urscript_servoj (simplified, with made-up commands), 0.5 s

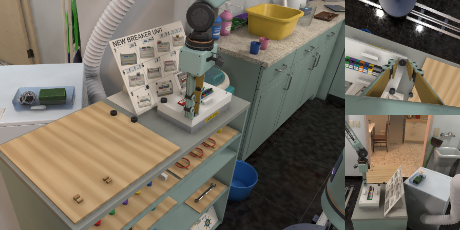R joints -25 34 121 0 26 -166, 611 273 928, 0 0 -100, -19 98 0, 33. Torso joints 126. Base. Camera 84 1038 1511, 52 -65 -55, -75 -65 6
servoj([-0.4398, 0.5865, 2.1040, 0.0004, 0.4531, -2.8934])
rq_move(207)
set_torso([0.126])
set_base([0.000, 0.000, 0.0000])

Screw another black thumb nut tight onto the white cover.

servoj([-0.4396, 0.5866, 2.1039, 0.0008, 0.4527, -2.8956])
rq_move(236)
